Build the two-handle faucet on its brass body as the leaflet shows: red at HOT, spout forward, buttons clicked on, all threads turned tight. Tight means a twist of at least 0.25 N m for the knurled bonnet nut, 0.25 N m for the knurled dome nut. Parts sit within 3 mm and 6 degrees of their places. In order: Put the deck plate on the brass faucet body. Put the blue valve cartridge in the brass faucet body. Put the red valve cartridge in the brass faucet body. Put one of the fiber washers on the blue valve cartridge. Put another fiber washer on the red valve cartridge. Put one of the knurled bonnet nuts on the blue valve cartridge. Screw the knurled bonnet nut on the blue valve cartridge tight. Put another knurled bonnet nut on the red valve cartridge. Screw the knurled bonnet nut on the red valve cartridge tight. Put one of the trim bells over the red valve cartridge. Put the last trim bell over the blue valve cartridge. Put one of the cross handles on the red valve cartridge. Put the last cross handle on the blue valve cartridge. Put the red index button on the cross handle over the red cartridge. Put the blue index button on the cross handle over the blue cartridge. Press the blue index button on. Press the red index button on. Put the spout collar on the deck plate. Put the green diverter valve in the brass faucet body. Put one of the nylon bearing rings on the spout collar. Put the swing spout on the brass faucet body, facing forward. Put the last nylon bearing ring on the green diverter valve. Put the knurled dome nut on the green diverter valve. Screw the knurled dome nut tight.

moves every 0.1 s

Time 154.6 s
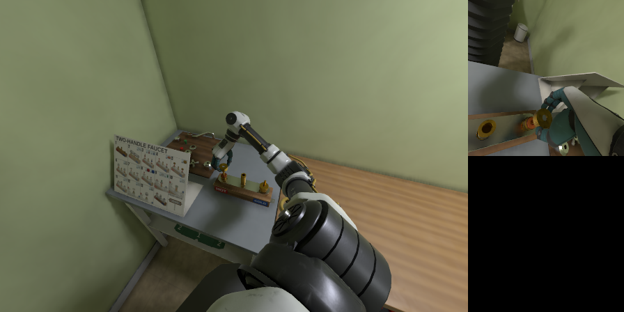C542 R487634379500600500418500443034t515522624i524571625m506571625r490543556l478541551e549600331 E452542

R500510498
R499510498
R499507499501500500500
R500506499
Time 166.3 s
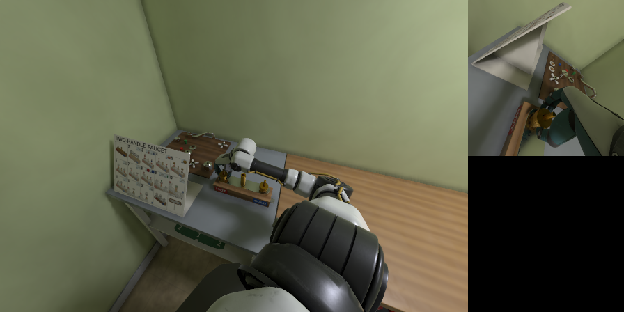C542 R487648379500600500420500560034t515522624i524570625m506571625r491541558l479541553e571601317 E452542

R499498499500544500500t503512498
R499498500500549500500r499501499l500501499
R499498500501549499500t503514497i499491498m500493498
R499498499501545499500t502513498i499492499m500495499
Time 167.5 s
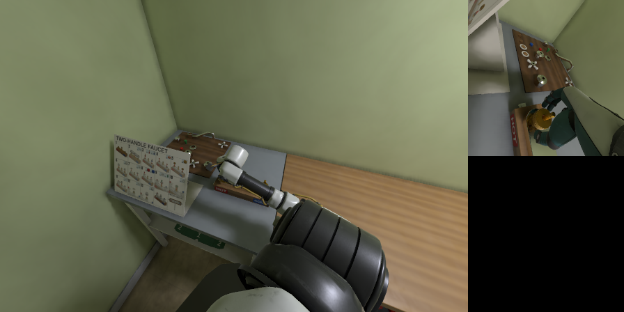C542 R487648379501600500447500585047t515515624i524577625m506578625r490541561l479539555e559619308 E452542

R499499498500453500500r500500502l500500504
R499498499500458500500r500500502
R499498499500461501500r500500502
R499498500499462500500r500500502l500500502
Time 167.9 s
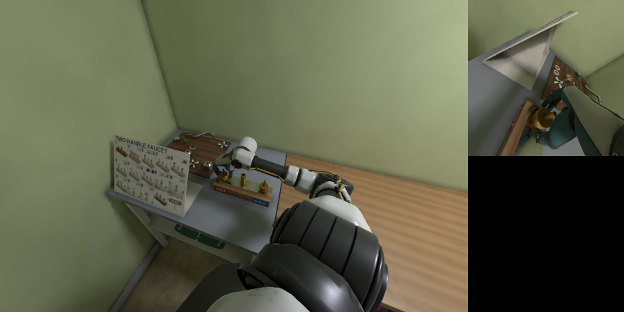C542 R487648379501600501407500537047t515515624i524578625m506578625r490540564l478539558e571599318 E452542

R499498501499463500500r500500502
R499498500500462500500r500500502
R499499499500460500500
R499498499500458500500t500505500i500495500m500496500
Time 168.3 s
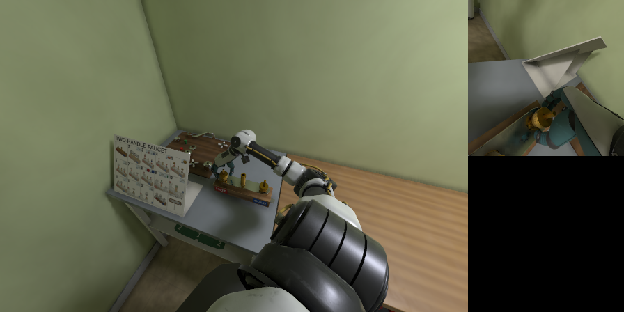C542 R487648379501600500402501479047t515516624i524577625m506578625r490540566l478539560e562601324 E452542

R498498499500456500500
R499498499500458500500t500505500i500495500m500496500
R499498498500467500500t500504500i500495500m500496500
R500498498500477499500t500504500m500496500
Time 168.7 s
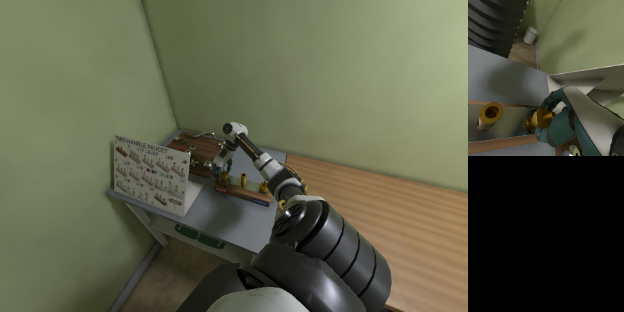C542 R487648378499600500428500431037t515520625i524572626m506572625r490540566l478539560e542606329 E452542

R500499499500488499500t500505499i499497499m500499500
Rt501519496i499491498m500494498r500500498l501500498
R501498499t502530491i498485496m499489496r500500497
Rt501526492i498486496l501501497
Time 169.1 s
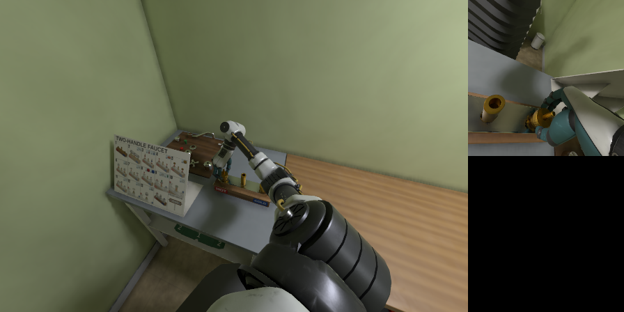C542 R487648379500600500433500426033t516523624i524572625m506570624r490540564l479539558e537606329 E452542

R500498498t501525493i498485497m500489497r500500497
Rt501521494i498486497m500490497r500500497l501500498
Rt501519495i499487497m500492498l500500498
R500498497t501517496i499490498m500494498r500500497l500500498
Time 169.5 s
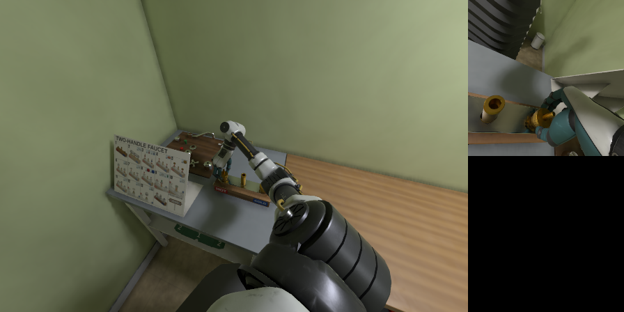C542 R487648379500600500432500426033t515522624i524571625m506570625r490540561l479540555e537606329 E452542

Rt500514497i499491498m500495499l500500498
Rt500513497i499492498m501496499r500501497l500501498
Rt500512497m501497499l500501498
Rt500511498i499493499r500501498l500501498
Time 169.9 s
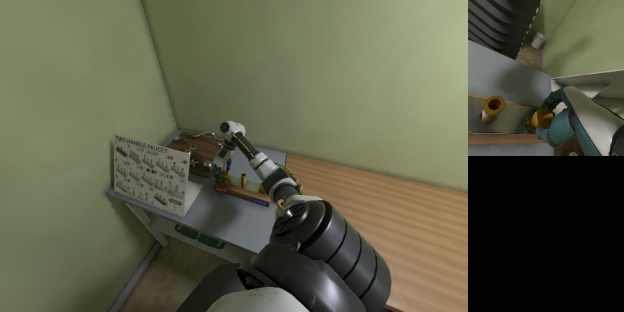C542 R487648378500600500432500426034t515521624i524570625m506570625r490541558l478541553e538606329 E452542

R501498498500503500500t501512498r500501498l500501498
R501498498500510500500t501515497i499492499m500496499
R501498499500520500500t502515497r499501499
R500498499500532500500t503514497r499502499
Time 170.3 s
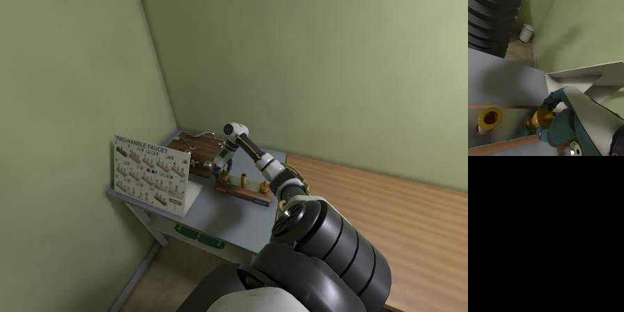C542 R487648379500600500418500443034t513522624i524571626m507571625r490542556l478542551e544606328 E452542

R501498499501540500500t504513498i499493498
R501498498501543500500t504512498r500501500
R500498498500542500500t504511498
R500498498500541500500t504510498
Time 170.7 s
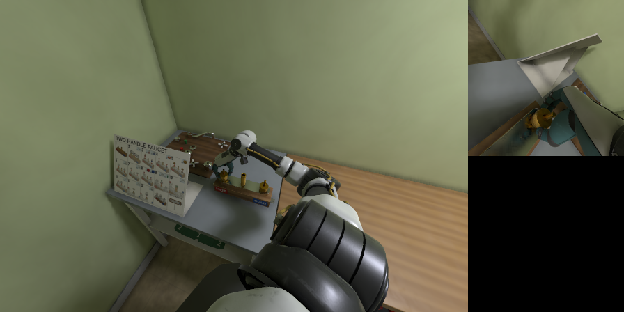C542 R487648379501600500400501503034t514522624i524571625m507571625r490543556l478542551e564600323 E452542

R500498498501538501500
R499498498501537501500t504511498
R499498498500538500500t504512498
R499498498500539500500i499491498
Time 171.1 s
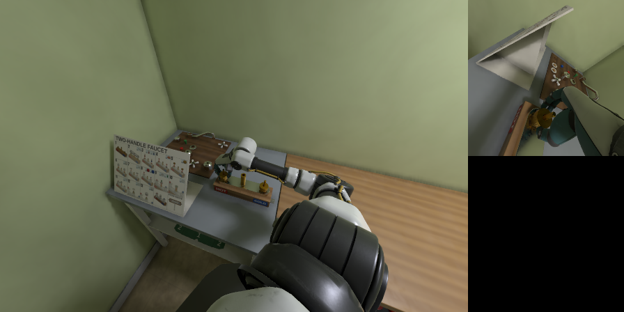C542 R487648378500600499417501556034t514523624i524572625m506571625r490543556l478542551e571600318 E452542

R499498498501543500500
R499498498501548500500t505512497
R499498499501549500500
R499498499500546499500
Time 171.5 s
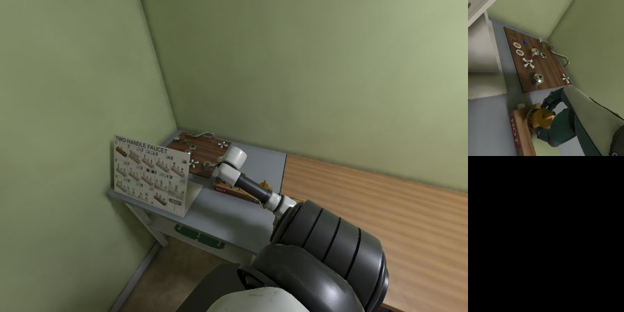C542 R487648379499600500471500596034t515522624i525571625m507571625r490543556l478542551e556621306 E452542

R499497498500539499500t501506499i499496499m500497499
R499497498500528499500t499500500i499500500m500501500
Rt499498500i500502500m500502500
R499498499500496499500t500496500i500504500m500504500
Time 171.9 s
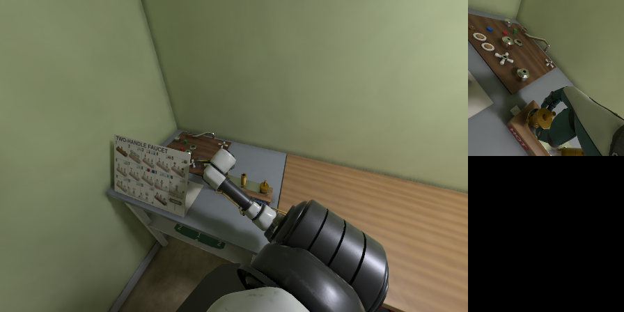C542 R488648379500600500502500600038t514521624i524574626m507573625r490543556l478542551e539629300 E452542

R500498499501480500500t501493500i500506500m500506500r500499502l500499501
R501499499500468500500t501495500i500504500r500500504l501497503
R500499499500458500500m500502500r500499504l500499504
R499499499500452500500r500497504l500499503
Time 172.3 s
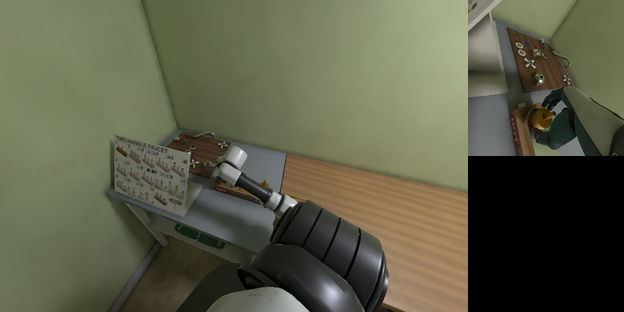C542 R487648379500600500452500588048t515516624i524578626m507578625r490542560l478540554e557620306 E452542

R499498498500451500500i499500500r500497504l500501504
R499498499500457500500r500499505l501499504
R498498499500460500500l501499504
R498498500499462500500r500500502
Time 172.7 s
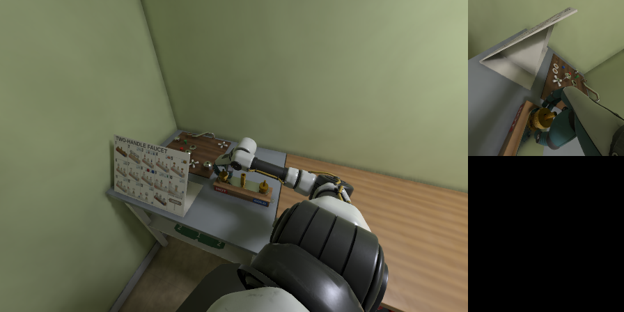C542 R487648378501600501409501541048t515515624i523578626m507578625r490540565l479539559e571600318 E452542

R499498501499463500500r500500501
R500498500500463500500
R500498500500460501500
R499498499500458500500t500501500i500498500m500499500
